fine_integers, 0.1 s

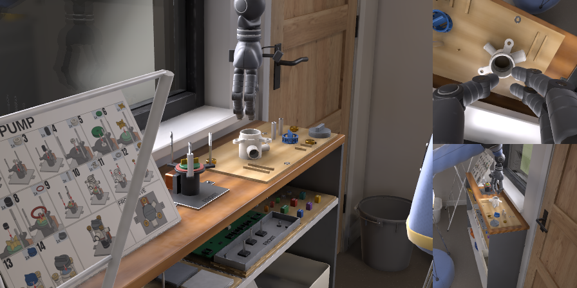R 664 -67 994, -1 3 -100, -35 94 3, 18, tips 0 -21 176, 15 20 178, -15 20 178. Camera -175 1274 1427, 54 -78 -32, -82 -57 0
66411,-6699,99356,5606,-30834,-492,1811,0,-2107,17622,1517,1958,17787,-1517,1950,17810

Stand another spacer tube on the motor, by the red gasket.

67255,-12765,97833,6535,-30638,-208,1792,0,-2106,17607,1517,1968,17781,-1517,1962,17805
